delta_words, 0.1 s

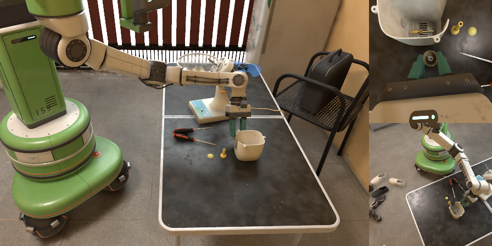R 248 747 911, 4 87 -49, -97 -8 -22, 34. Camera 1294, 2 61 79, 100 -3 0

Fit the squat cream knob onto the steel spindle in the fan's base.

R left 33 up 11 near 5 tipaway 3 ccw 7 tipleft 6 close 7
